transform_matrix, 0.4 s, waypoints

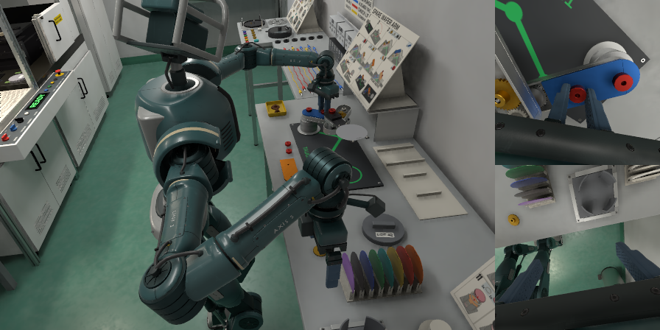R 284 -445 263, 0 0 -100, -1 -100 0, 110. L 527 379 106, 0 0 -100, -41 91 0, 23. Base. Camera 137 -890 837, 4 80 -60, 99 -11 -9
right matrix: 1.000 -0.007 0.005 0.284 -0.007 -1.000 0.001 -0.445 0.005 -0.001 -1.000 0.263; gripper: 0.110
left matrix: -0.913 -0.408 -0.002 0.527 -0.408 0.913 -0.004 0.379 0.004 -0.003 -1.000 0.106; gripper: 0.023
base: 0.000 0.000 0.000

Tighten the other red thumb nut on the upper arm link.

right matrix: 1.000 0.000 0.000 0.284 0.000 -1.000 0.000 -0.444 0.000 0.000 -1.000 0.263
left matrix: -0.889 0.458 -0.001 0.526 0.458 0.889 -0.010 0.380 -0.004 -0.009 -1.000 0.106; gripper: 0.010
